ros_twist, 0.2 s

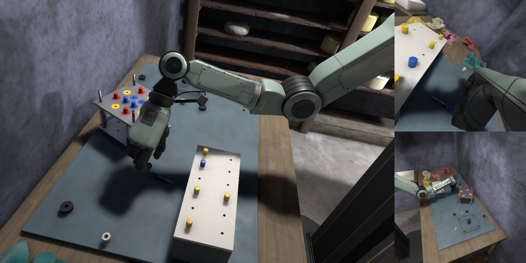R 687 202 947, 0 0 -100, 27 96 0, 10, tips 22 36 129, 23 78 131, 8 53 89, -14 48 79. Base. Camera 547 664 1493, 5 -75 -66, -98 -17 12

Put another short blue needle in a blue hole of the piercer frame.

twist: {linear: {x: -0.002, y: -0.004, z: -0.039}, angular: {x: 0.00, y: 0.00, z: 0.00}}
gripper: {position: 0.011}
thumb: {thumb_x: 0.000, thumb_y: -0.005, thumb_z: 0.000}
index: {index_x: 0.000, index_y: 0.001, index_z: -0.005}
middle: {middle_x: 0.000, middle_y: 0.000, middle_z: 0.000}
ring: {ring_x: 0.000, ring_y: 0.000, ring_z: 0.000}
cmd_vel: {linear: {x: 0.000, y: 0.000}, angular: {z: 0.00}}
